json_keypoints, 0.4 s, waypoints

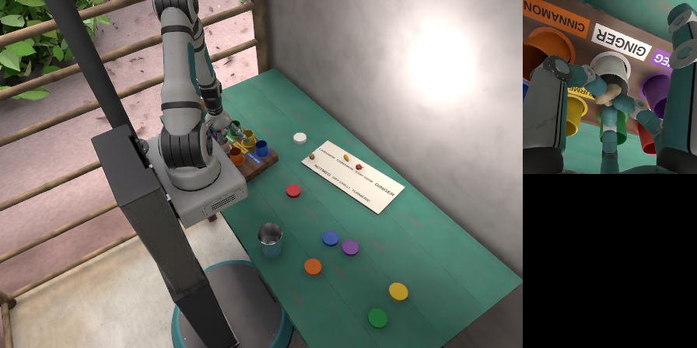R 271 354 95, 0 0 -100, 39 92 0, 17, tips 0 -20 132, 90 -29 145, 7 9 133, -11 15 133, -100 -32 140. Base. Camera -66 -694 1123, 28 59 -76, 86 -51 -9
{"arm": {"points": [270.9, 354.7, 215.1, 263.4, 337.0, 95.1, 278.2, 371.4, 95.0], "thumb": [0.0, -19.6, 132.5], "index": [90.4, -29.2, 144.8], "middle": [6.9, 9.3, 132.7], "ring": [-11.3, 15.2, 132.9], "little": [-99.9, -32.1, 140.1]}, "base": [0.0, 0.0, 0.000]}

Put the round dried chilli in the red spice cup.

{"arm": {"points": [270.3, 354.3, 212.1, 260.4, 331.0, 92.2, 280.2, 377.2, 92.1], "thumb": [0.0, -26.1, 132.5], "index": [96.9, -31.2, 140.8], "middle": [12.5, 16.8, 132.7], "ring": [-15.5, 20.8, 132.9], "little": [-103.9, -33.1, 137.1]}, "base": [0.0, -0.1, 0.000]}
